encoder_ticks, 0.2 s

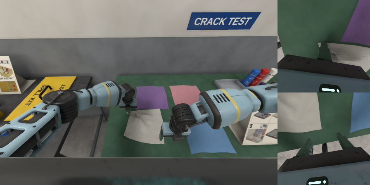R joints 98 39 -119 127 -110 67 92, 300 -159 103, 1 1 -100, 1 -100 -1, 84. L joints 79 9 -101 57 80 -69 -127, 516 70 15, 0 1 -100, 1 -100 -1, 0. Torso joints 515. Base. Head 0 46. Camera 96 0 641, 70 0 -72, 0 -100 0
3160,2490,691,3497,800,2808,3096,84,2945,2147,900,2699,2961,1262,600,0,515,0,0,2048,2049,2569

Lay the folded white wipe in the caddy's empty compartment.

3160,2490,692,3495,801,2807,3094,84,2940,2132,905,2658,2965,1264,574,0,515,0,0,2048,2048,2569
